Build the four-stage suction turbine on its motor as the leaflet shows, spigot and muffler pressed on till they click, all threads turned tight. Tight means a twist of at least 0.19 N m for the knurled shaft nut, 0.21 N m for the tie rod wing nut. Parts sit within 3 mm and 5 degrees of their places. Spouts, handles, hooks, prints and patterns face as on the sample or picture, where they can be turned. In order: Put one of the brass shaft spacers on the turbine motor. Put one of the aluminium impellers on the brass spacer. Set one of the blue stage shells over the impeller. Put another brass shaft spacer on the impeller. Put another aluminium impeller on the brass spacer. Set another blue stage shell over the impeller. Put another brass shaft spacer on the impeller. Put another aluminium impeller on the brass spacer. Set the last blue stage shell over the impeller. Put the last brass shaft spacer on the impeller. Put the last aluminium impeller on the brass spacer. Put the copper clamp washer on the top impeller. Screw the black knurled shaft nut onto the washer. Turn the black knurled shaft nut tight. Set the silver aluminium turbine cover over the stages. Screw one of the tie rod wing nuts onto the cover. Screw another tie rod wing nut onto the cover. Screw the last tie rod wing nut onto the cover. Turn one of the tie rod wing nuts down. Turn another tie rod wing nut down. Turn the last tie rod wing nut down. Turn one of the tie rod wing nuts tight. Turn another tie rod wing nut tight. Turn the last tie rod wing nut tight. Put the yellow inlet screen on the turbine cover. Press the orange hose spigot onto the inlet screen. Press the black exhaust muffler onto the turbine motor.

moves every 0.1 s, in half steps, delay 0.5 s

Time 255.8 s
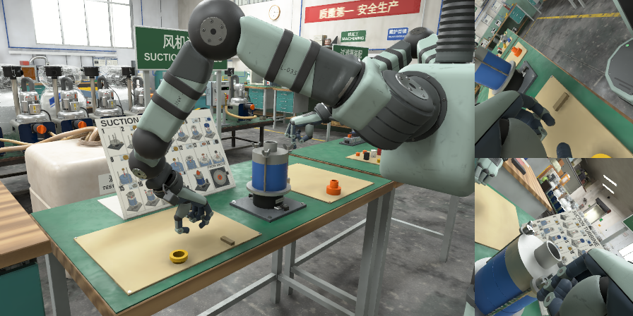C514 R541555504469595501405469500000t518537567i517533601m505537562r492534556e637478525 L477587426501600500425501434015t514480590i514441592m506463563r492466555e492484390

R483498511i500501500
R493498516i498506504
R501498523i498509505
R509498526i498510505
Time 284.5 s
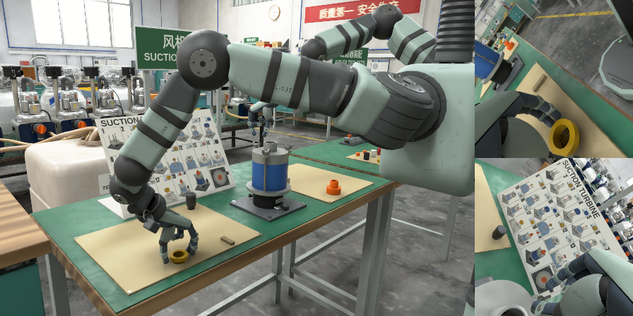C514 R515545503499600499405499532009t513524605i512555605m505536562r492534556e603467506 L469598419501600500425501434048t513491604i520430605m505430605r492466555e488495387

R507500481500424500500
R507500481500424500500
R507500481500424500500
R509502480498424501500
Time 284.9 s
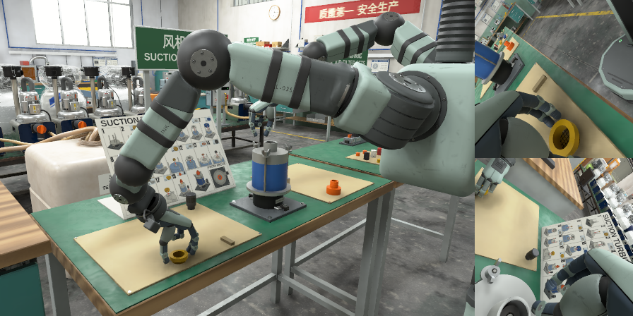C514 R516545500499600499402499478009t513524605i513555605m505536562r492534556e607471512 L470598419501600500425501434048t513491604i520430605m505430605r492466555e488495387

R509504477498426501500
R511504475500428500500
R510502474501436502500
R510502474500448500500
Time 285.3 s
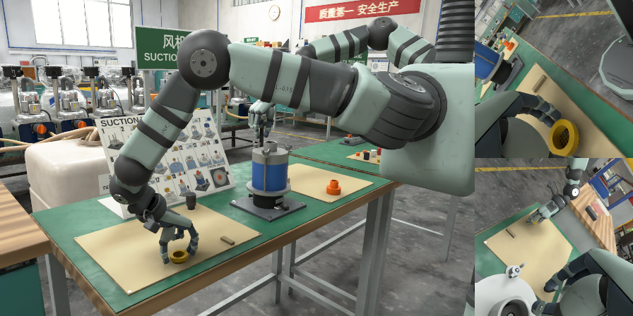C514 R517545496500600500428500431009t513524605i513555605m505536562r492534556e602474512 L470598418501600500425501434048t513491604i520430605m505430605r492466555e488495387

R509502477500466500500
R509504480500480500500
hold
hold
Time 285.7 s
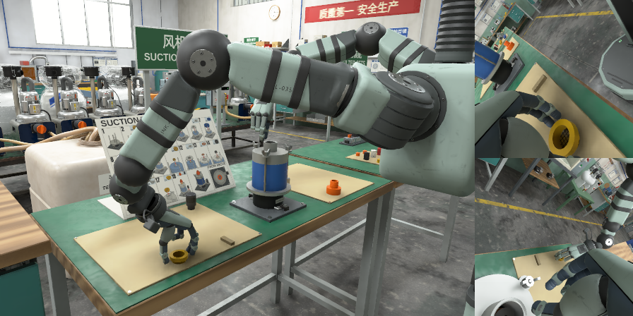C514 R518546491499600499474499404009t513524605i513555605m505536562r492534556e593478507 L469598419501600500425501434048t513491604i520430605m505430605r492466555e488495387

hold
R504506499500500500500
R503514497500498500500
R503526497
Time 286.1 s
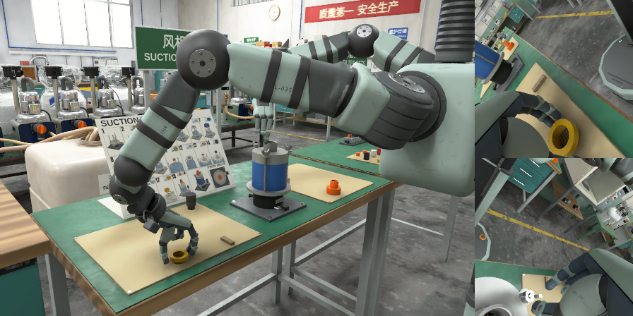C514 R519547486499600499501499400009t513524605i513555605m505536562r492534556e588479503 L469598418501600500425501434048t513491604i520430605m505430605r492466555e488495387

R503530500501498502500
R504528499
R504520499
R504512499
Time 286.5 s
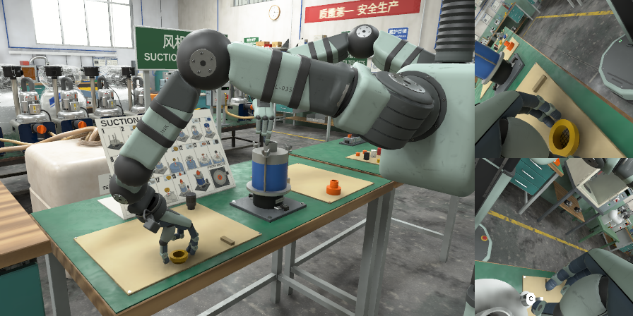C514 R519548486499600499503499400009t513524605i513555605m505536562r492534556e587480503 L470598419501600500425501434048t513491604i520430605m505430605r492466555e488495387

hold
hold
R503498500
Rt500502500i500498500
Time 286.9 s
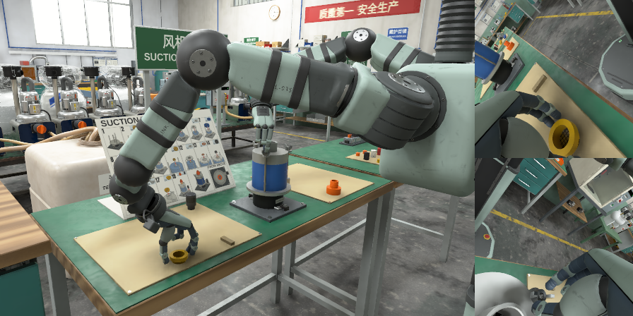C514 R519554485498600500504500400009t513524605i513555605m505536562r492534556e586482502 L469598419501600500425501434048t513491604i520430605m505430605r492466555e488495387

R503498500500508500500t500501500
R503498500500518500500t500508498i501492498m500500499r500500499
R504498502498536501500t500502500i500498500m499500500r500501500
R506498501498552501500t500505499i501495499m500500499
R506498501500560500500t502514495i503486495m500500498r500500498e541488534
R504498499500560500500t503524490i504476489m500500497
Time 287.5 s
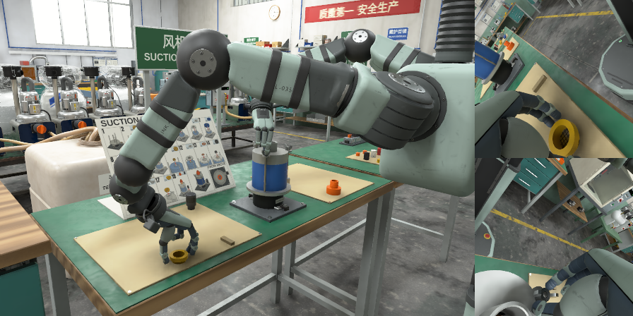C514 R519555485498600500504500400008t513524605i513555605m505536562r492534556e585483503 L470598419501600500425501434048t513491604i520430605m505430605r492466555e488495387

R504498499500560500500t504525489i504476488
R504498499498560501500i503476488m500500497r500500498
R504498499498560501500t506524489r500500498
R503496500500560500500t507517494i501483493m500500497r500500498
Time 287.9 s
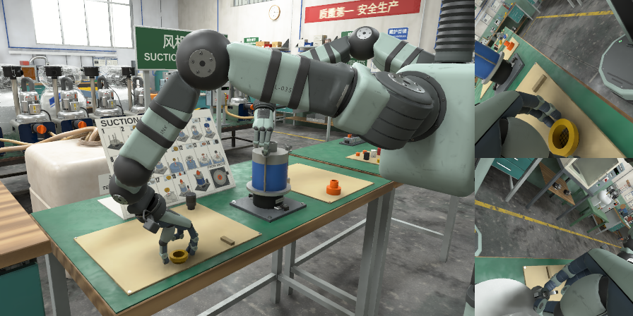C514 R519555486498600500480499402004t512527604i513552605m505536562r492534555e590480506 L469598419501600500425501434048t513491604i520430605m505430605r492466555e488495387

R501496502500560500500t510512497i500489496r500500498
R500496503501562502500t513512497m500500497r500500498
R499496506501562502500t514512497i502490497r500500498
R502496506501562502500t513510497i500492497m500500498r500500498
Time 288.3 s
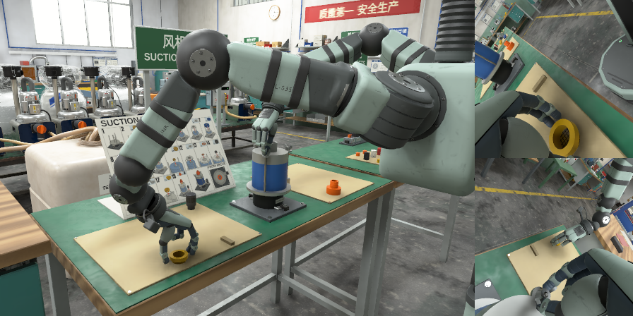C514 R519555486499600500441499420001t509529603i515550605m505537559r492534553e599477512 L469598419501600500425501434048t513491604i520430605m505430605r492466555e488495387

R504498505500562500500t512509498i499493498m500501498r500501498
R503498503501560502500t511506499i499495498
R504498505501548502500t511505499
R504498507503532500500i499497499r500501499
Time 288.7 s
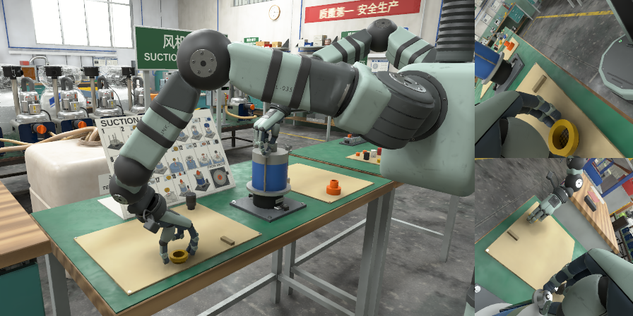C514 R519554485499600499413499452001t505529603i514549605m505537556r492534551e603474513 L470598418501600500425501434048t513491604i520430605m505430605r492466555e488495387

R504496507502524499500t512503500m500500501r500501500
R504496507502524499500t513506499i499494498
R505498506501524502500t514508498i499492497e487500487
R505498506503522500500t514509498i499491497m500500499r500500499
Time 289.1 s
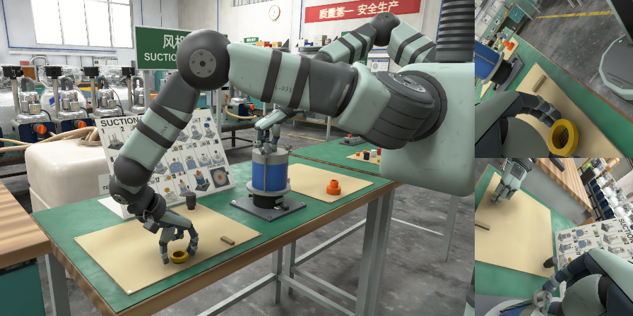C514 R519554485499600499400499492000t505531603i515549605m505537553r492535548e603470509 L469598418501600500425501434048t513491604i520430605m505430605r492466555e488495387

R504498502500496500500i499492497
Rt515508499
R504498502
hold
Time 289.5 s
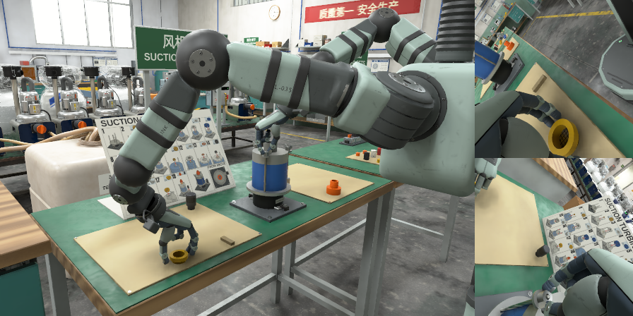C514 R519554485499600498401499510000t504531602i515549605m505538554r492536548e601468506 L469598418501600500425501434048t513491604i520430605m505430605r492466555e488495387

hold
Rt511507499i500494498 Lt500498500i500502500m500502500
Rt504502500i500498499 Lt500495500i500505500m500505500
Rt500499500i500501500
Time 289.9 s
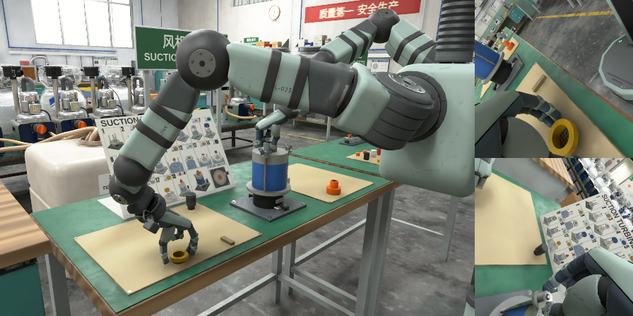C514 R519554485498600498401499512000t503530602i515549605m505538553r492536547e601469506 L469598419501600500425501434048t513491604i520430605m505430605r492466555e488495387

Lt500495500i500505500m500505500
R503488500t501499500i500501500 Lt500496500i500505500m500505500
R504476502t501498500i499502500 Lt500496500i500505500m500505500
R511460507t501497500i499503500 Lt500501500i500501500m500501500
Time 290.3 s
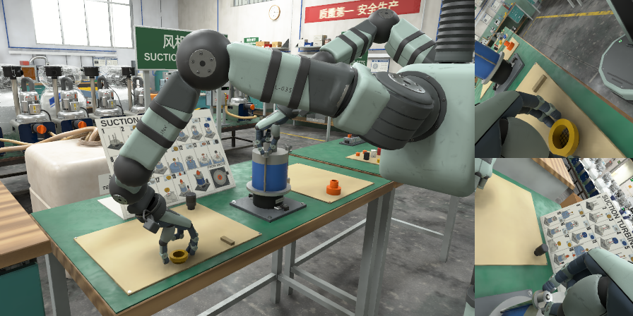C514 R519554485499600498401499512001t503530603i515549605m505538553r492536547e601469506 L469598419501600500425501434048t513491604i520430605m505430605r492466555e488495387

R521452513t501497500i499503500 Lt500492499i500503499m500503499
R544456531500502500500t502498501m500500501r500500501 Lt501483497i499506499m500506498r500500498
R566470544500504500500t506498501i499501500m500499505r500499504 Lt502477495i499510498m500509497
R581490557502506499500t507498502m500500505r500499505 Lt502479495m500509497r500500498
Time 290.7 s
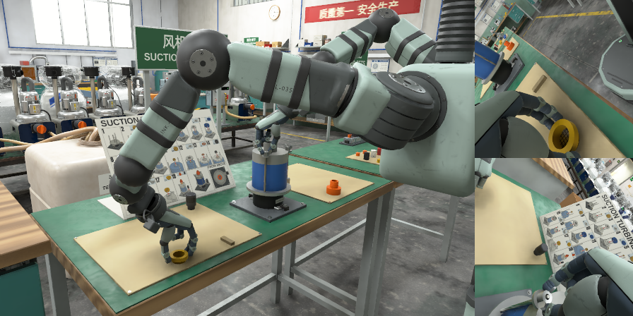C514 R519554485499600498401499512002t501529602i515550605m505538553r492536547e601469506 L469598418501600500425501434037t513486604i520436605m505436605r492466555e488495387

R588506562502506499500t507499501m500500504 L503496500t502479495i499512498m500512497r500500498
R586526563502508499500t505499501i499501500m500500502r500499505 L503488500t501482496i499510498m500510497r500500498
R584542560502510499500m500500502 L505478503t501486497i499508499m500509498r500500498
R579556557502512499500 L513464515t501485497m500508498r500500498
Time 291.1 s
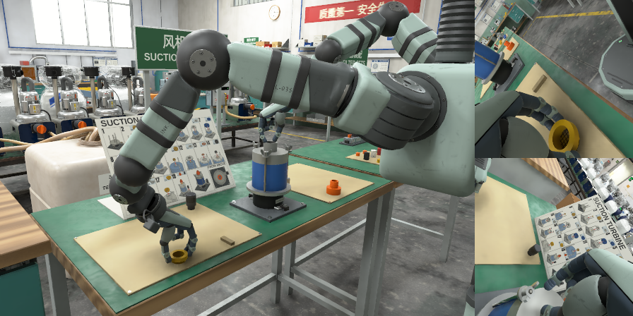C514 R523545488498600499401499513006t503526603i514553605m505538553r492536547e608464506 L469598419501600500425501434034t513485604i520438605m505438605r492466555e488495387

R576564554502510499500t501500500m500500502 L524454532r500500498
R571572551502510499500m500500502r500500501e549554543 L538446552t501486497r500500498
R569574549500510500500 L551440567
R568576547500508500500m500500502 L557438578t501487497i499507498m500507498r500499498
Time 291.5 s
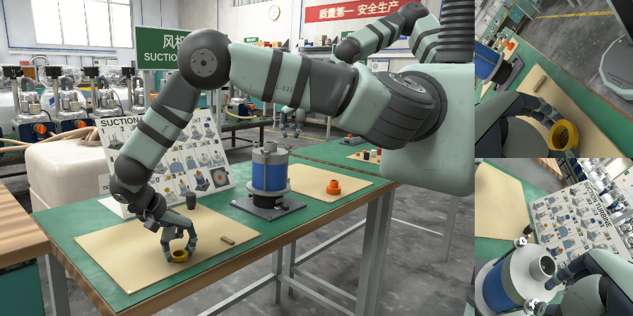C514 R540546501499600500402499518008t511524604i513554605m505537558r492534552e625464513 L470597419501600500425501434032t513484605i520439605m505438605r492466552e488494387

R565576547502508499500 L558440579
R557568541 L558442579
R549556534m500500501 L557442578t501484497i499507499m500508498r500499499
R536540525501502502500 L557442578
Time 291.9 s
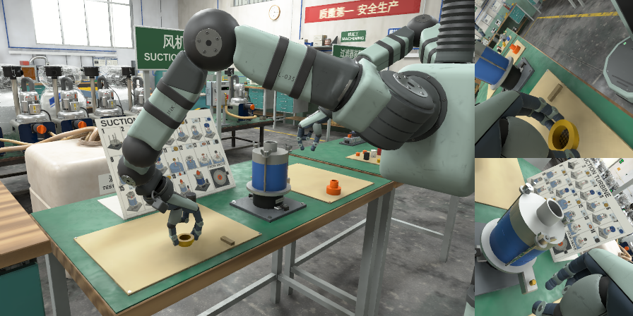C514 R555559512499600501403499525009t512524604i513555605m505537560r492534555e637472521 L474589425501600500425501434033t513484605i520439606m505438605r492466550e491486390

R523524515 L557442578
R509510505 L557442578
R503502500 L557442578
L555442579
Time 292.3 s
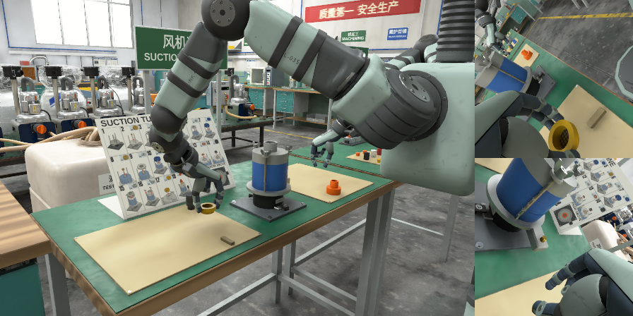C514 R568575522500600501405500531009t512524604i513555605m505537562r492534556e648485527 L485576441501600499425500434033t513484604i520439605m505438605r492465548e497475396

L555444579
L558446579
L559450581
L559456584e519500542
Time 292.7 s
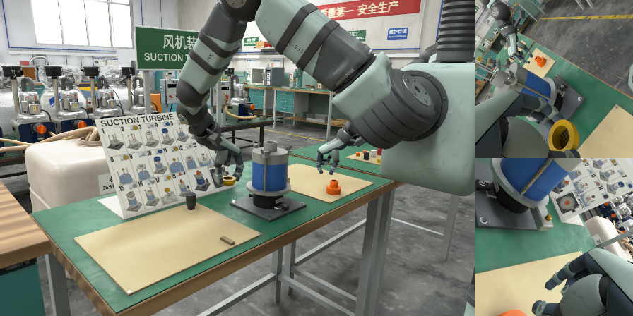C514 R574581527500600502405499532009t512524604i513555605m505537562r492534556e654490528 L497565458501600499425500434033t513484604i520439605m506438605r492464547e504467402

L559466584e517508546
L555480576
L548492567
L534498547
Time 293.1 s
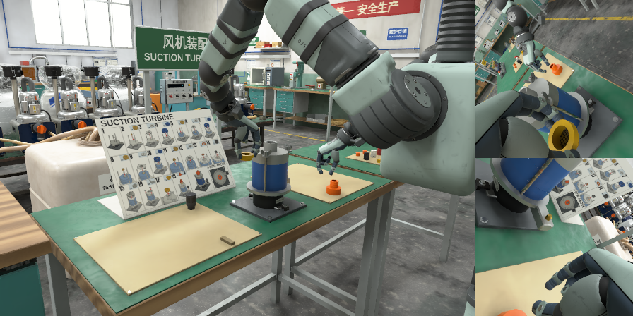C514 R574581527500600502405499532009t512524604i513555605m505537562r492534556e654490528 L508553475501600499425500434033t513484604i520439605m506438605r492464547e510463408

L521500529
L509500511
hold
Lt502484497
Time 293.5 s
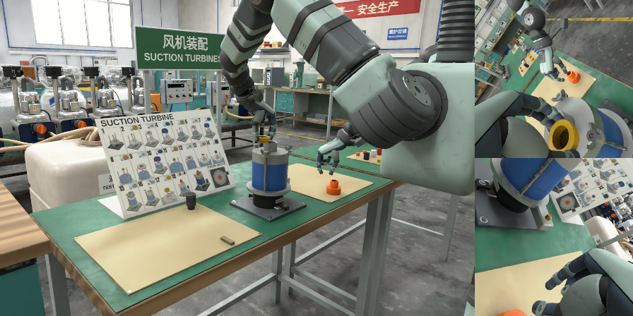C514 R574581527500600502405499532009t512524604i513555605m505537562r492534556e654490528 L520546492501600499425500434033t513484604i520439605m506438605r492464547e515463418

hold
hold
hold
L499500496
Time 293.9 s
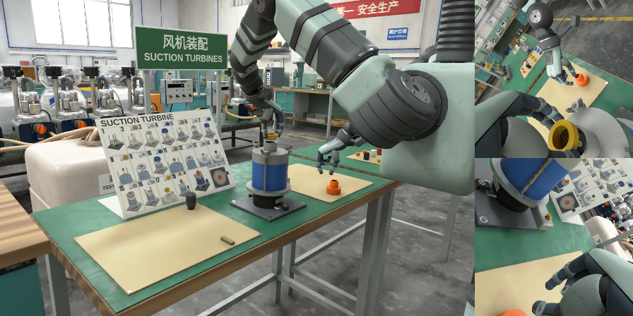C514 R574581527500600502405499532009t512524604i513555605m505537562r492534556e654490528 L526546500501600499425500434033t513484604i520439605m506438605r492464547e517465423

R497498497 L496500493
hold
hold
hold
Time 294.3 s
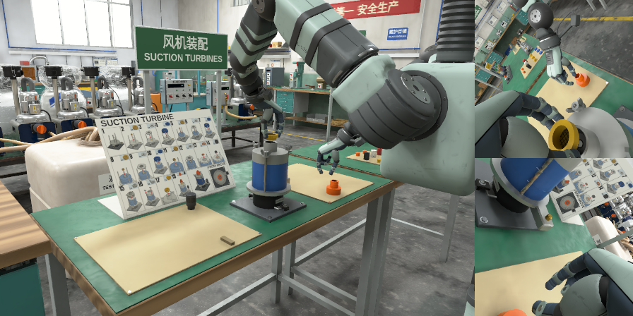C514 R574581527500600502405499532009t512524604i513555605m505537562r492534556e654490528 L526546500501600499425500434033t514484604i520439605m506438605r492464547e517465423

hold
L502502496500498500500
L501506494500494500500
L501508494500494500500
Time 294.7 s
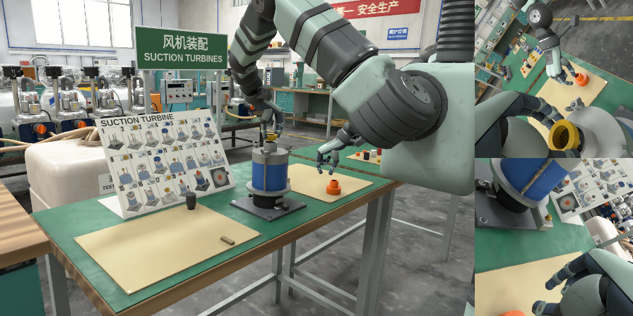C514 R573581527500600502405499532009t512524604i513555605m505537562r492534556e653490528 L525547499501600499425500434033t514484604i520439605m506438605r492464547e517465423

L500508497
L500508497
L500508497
L500508497
L500508497
L500506497
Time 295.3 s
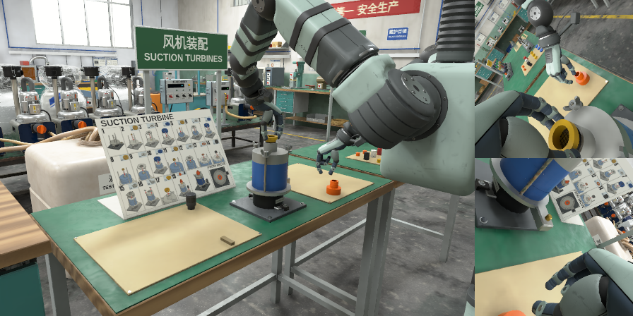C514 R573581527500600502405499532009t512524604i513555605m505537562r492534556e653490528 L525548499501600499427500432033t514484604i520439605m506438605r492464547e517465423

hold
Lt502483496i499509498m499509497
Lt502481496i498510498m499510497
Lt502479495i498511498m499511497
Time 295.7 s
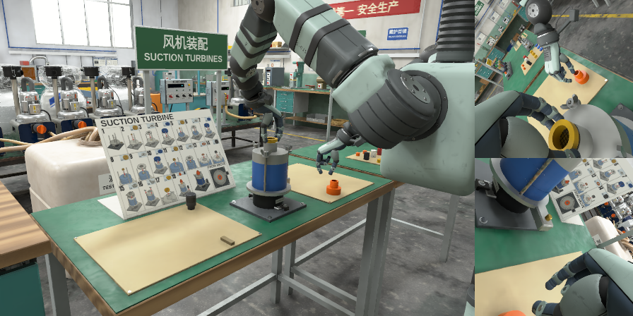C514 R573581527500600502405499532009t512524604i513555605m505537562r492534556e653490528 L525550499501600499427500432033t514484604i520439605m506438605r492464547e517466423

Rt500498501i500502501m500500502 Lm500510497
Rt500490502i500512502m499502513
Rt500477501i502523501m498515532
Rt500470499i505527499m498541540
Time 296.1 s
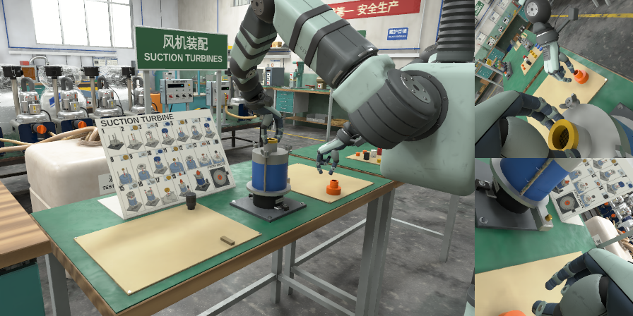C514 R573581527500600502405499532009t512524604i513555605m505537562r492534556e653490528 L525550499501600499427500432032t514484604i520439605m505438605r492464547e516466424

Rt501474497i504523497m499551530
Ri506514497m502537512
Rm502521501
Rt500497499
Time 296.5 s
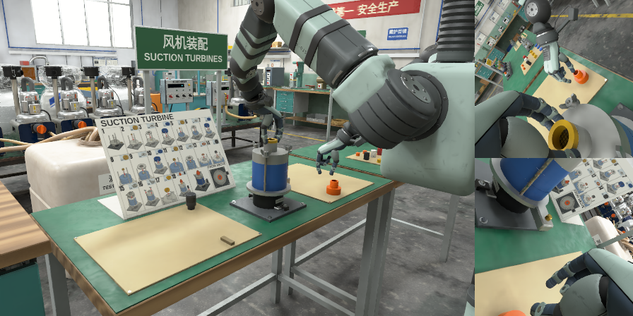C514 R573581527500600502405499532017t512519606i513562607m505536569r492534556e653490528 L525550499501600499427500432032t514484605i520439606m505439605r492464547e516466424

Lt500479494
hold
Lt500480495i499510498m500509497
hold
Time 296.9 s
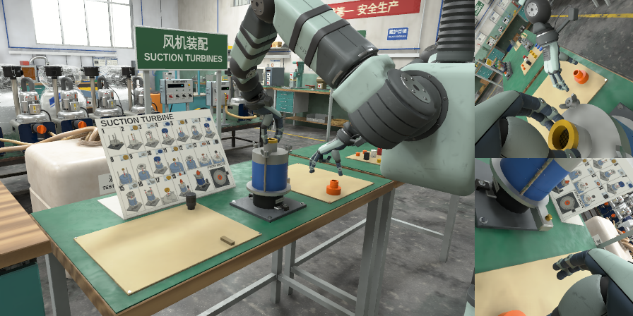C514 R573581527500600502405499532080t513491604i518588604m504584606r492534556e653490528 L525550499501600499427500432032t514484605i520439606m505439605r492464547e516466424

hold
Lt501481496i499509498
hold
Rt500502501i500499501 Lt501483496i499508498m500508498
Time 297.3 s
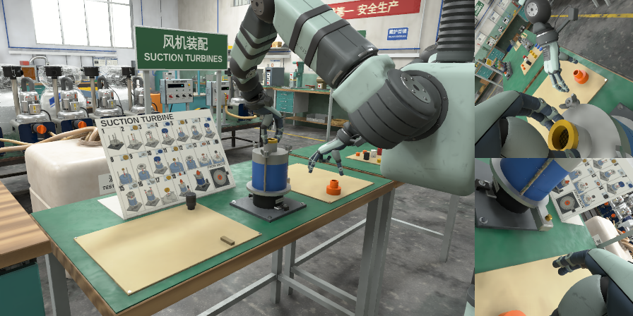C514 R573581527500600502405499532080t513489603i520589604m505590605r492534556e653490528 L525550499501600499427500432032t513484604i520439606m505438605r492464547e516466424

R504500499t500509502i500492502m500496500 Lt500492498i500504499m500504499
R513502500t500512501i500488501m500493500 Lt500499500i500499500m500500501
R527508501t500511501i500486501m500490500 Lt500501500m500499500
R539520504t500508500i500490500m500489500 Li500499500
R538532505497498500500i500491500m500489500 Lt500501500i500499500m500499499
R525542502t500504498i500490500m500488500 Lt500501500i500498500m500498500
R513540500t500506499i500490500m500488500 Lt500505500i500494500m500495500r500500501
R503530497t500509500i500496500m500490500 Lt500506500i500493500m500493500r500501504
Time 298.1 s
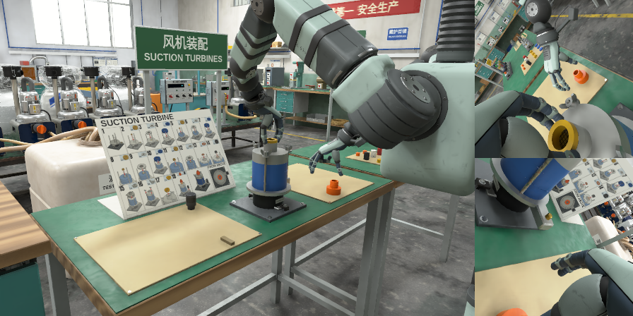C514 R574581527500600502405499532076t513495604i520582606m505586605r492534556e655491528 L525550499501600499427500432034t513485604i520439605m505438605r492464547e516466424

R500516497t500510500i500497500m500495500 L499492496t500505500m500495500
Rt500505500m500497500 L499480496t500502500r500501505
Rt500504500 L497470497r500501504
R500498497t500501500i500497500m500498500 L492470496503498500500r500501504
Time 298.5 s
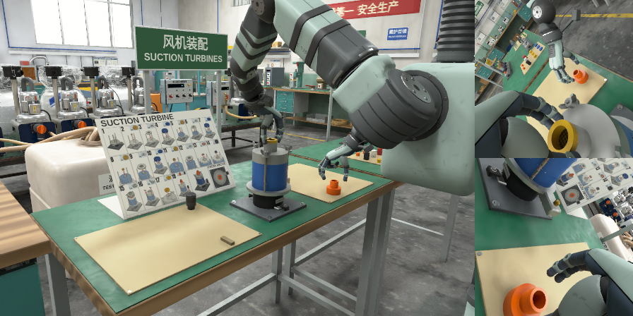C514 R582588528500600501405500531054t513504605i520569606m505573605r492534556e661496528 L526551499501600499427500432037t513486604i520437605m505436605r492464547e516466424

Rt500509499i499494499m500495499r500500498 L474476493503496500500
Rt500501500i500499500m500499500r499500500 L450484490500492500500
Ri500502500m500501500r499500500 L430498485501482502500
Rr500500501 L422512484503472503500
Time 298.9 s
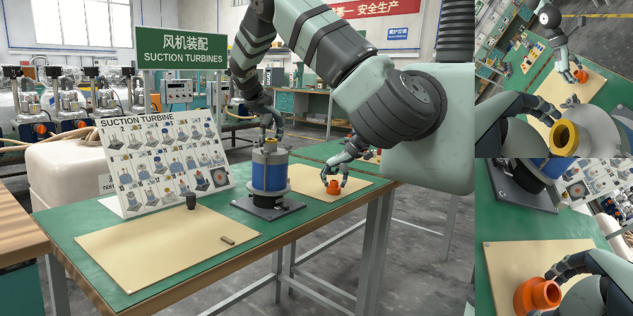C514 R582592528500600501405500531037t513514605i520564606m505564605r492534556e660498529 L525549499501600499427500432049t513492604i520430605m505430605r492465551e517465423

L425522485503466503500
L433530488503464503500
L443536490502462506500
L448538491502460506500
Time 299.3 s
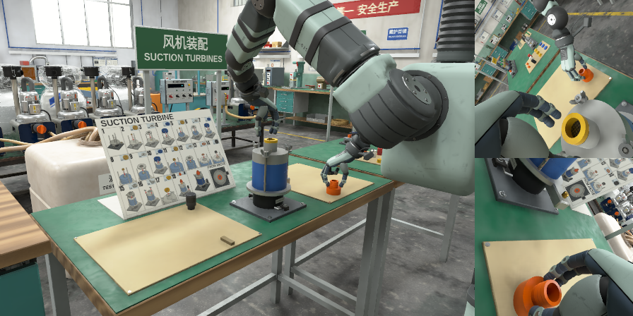C514 R582592528500600501405500531028t513519604i520560605m505560605r492534555e660498529 L520544498501600500429501430049t513492604i520430605m505430605r492466555e515464420

L453538490501460504500
L455540490501462504500
L457540492502462506500
L458542490502462506500
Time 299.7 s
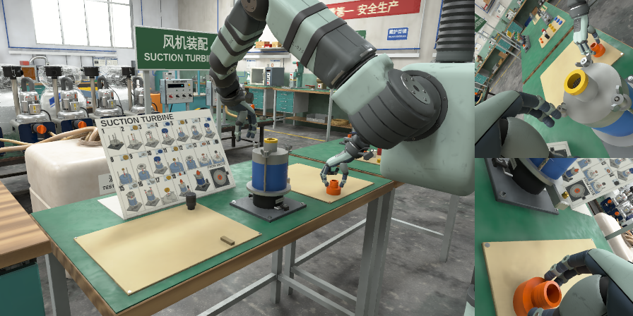C514 R582592528500600501405500531034t513516605i520563606m505563605r492534555e660498529 L504549496499600501446500416049t513492604i520430605m505430605r492466555e511466417

L455544490501460504500
L454548492501460504500
L450550493499462506500
L445554491499464506500
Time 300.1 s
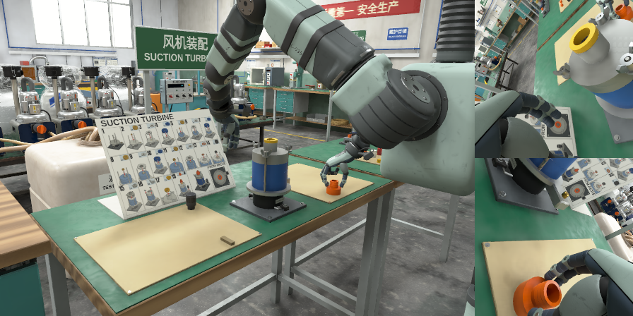C514 R582592528500600501405500531034t513516605i520563606m505563605r492534555e660498529 L494557495495600501472499404049t513492604i520430605m505430605r492466555e510468417

L444556489499470506500
L447554489500478503500
L457542492501486502500
L471528493
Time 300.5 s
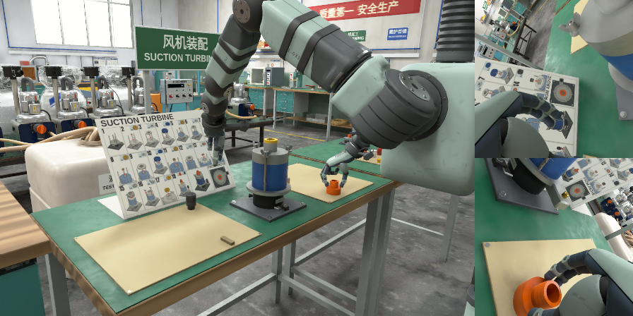C514 R582592528500600501405500531034t513516605i520563606m505563605r492534555e660498529 L484566493491600500500500400049t513492604i520430605m505430605r492466555e508471419

L485514494500498500500
hold
L500500497
hold
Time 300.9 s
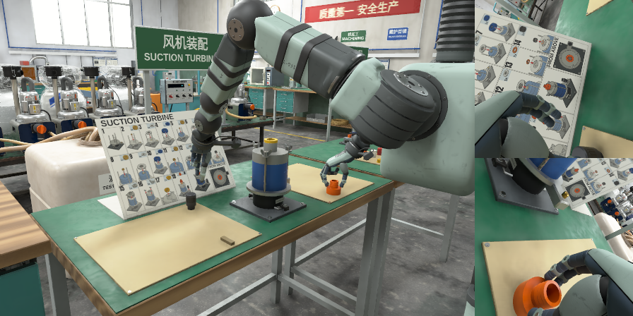C514 R582592528500600501405500531034t513516605i520563606m505563605r492534556e660498529 L473578492488599496522499402049t513492604i520430605m505430605r492466555e505479423

hold
hold
hold
L502498499
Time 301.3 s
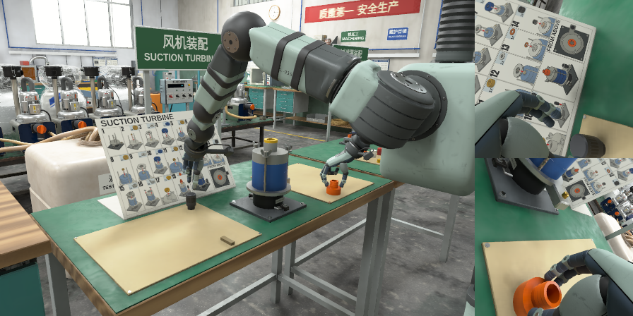C514 R582592528500600501405500531034t513516605i520563606m505563605r492534555e660498529 L469582491488599496525499403049t513492604i520430605m505430605r492466555e503483424

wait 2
Rt500501500i500499500 Lt500499500
Rt500505500i500496500m500496500 L496506495t500496500i500504500m500504500
Rt500506500i500492500m500493500 L494518492t500495500i500505500m500505500
Ri500494500m500492500 L491536489t500495500
Rt500505500i500494500 L491546489t500495500
Rt500502500i500495500m500495500 L495540491t499500500i500501500
Rt500508498i499496499m500497499r500500499 L499526496501500502500t500497500i500502500m500502500
Rt501516495i499493497m500494497r500500497 L500512497t500501500i500501500m500501500
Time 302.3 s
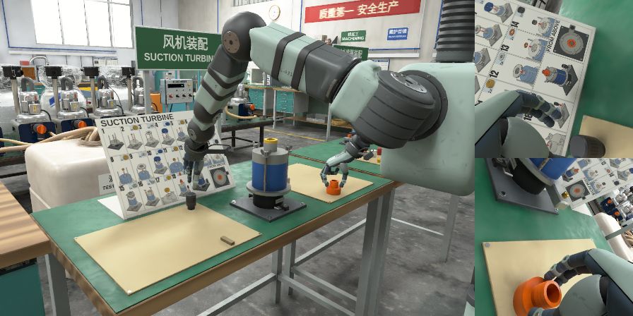C514 R582592528500600501405500531033t513517605i520562606m505562605r492534555e660498529 L469583491488599496524499403047t513491604i520430605m505431605r492466555e503484424

Rt502523492i498491496m500492495
Rt502521493m500491496 Lt500501500
Ri498489497m500489496r500500498
Rr500500498
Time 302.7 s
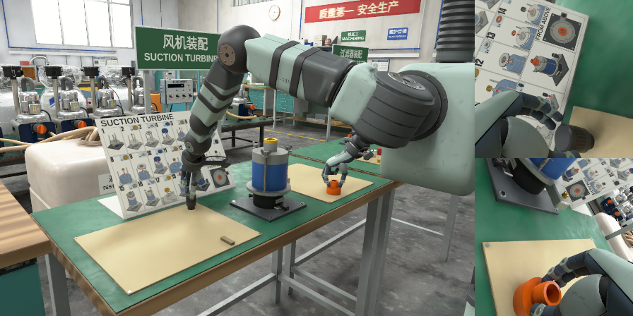C514 R582592528500600501405500531022t513520605i520555606m505556606r492534555e660498529 L467591490489599496525499403038t513485605i520435605m505435605r492466555e501490425

Rr500500498
R500488497
R497474497t502520493r500500498
R488456492
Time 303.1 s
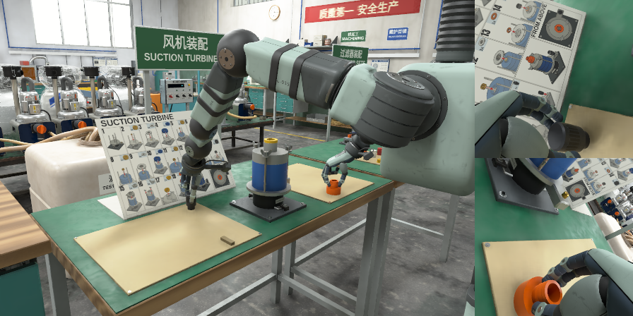C514 R582592528500600501405500531019t513523604i520555605m505556605r492534553e660498529 L467593490488599496525499403037t513486605i520436605m505436605r492466555e501491425

R474440485e483466496
R458424478r500501498e465450495
R447414471e450436493
R440410469
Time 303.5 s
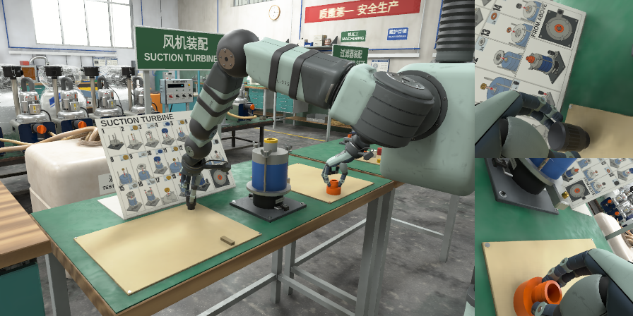C514 R582592528500600501405500531019t513523604i520554605m505555605r492534551e660498529 L467593490488599496525499403037t513486605i520436605m505436605r492466555e501491425

R439410467
R439410467r500501499
R440412469
R438414469
